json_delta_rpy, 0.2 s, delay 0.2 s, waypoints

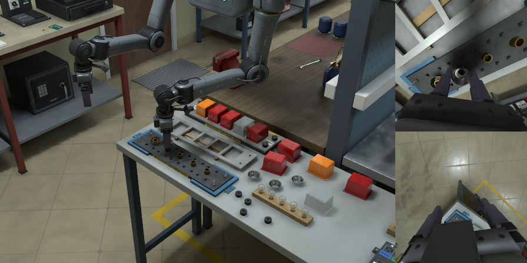R 540 -246 208, 0 0 -100, -63 -78 0, 94. L 399 53 62, 0 0 -100, 64 77 0, 44. Base. Camera 1418 1212 1154, -59 -58 -56, -69 72 -1

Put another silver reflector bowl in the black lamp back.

{"right": {"position": {"x": 0.9, "y": 0.0, "z": -0.4}}, "left": {"position": {"x": 0.1, "y": -0.3, "z": -2.4}, "rotation": {"roll": -0.2, "pitch": -0.1, "yaw": 0.1}, "grip": 0.44}, "base": {"forward": 0.2, "left": -0.2, "turn_left": 0.0}}
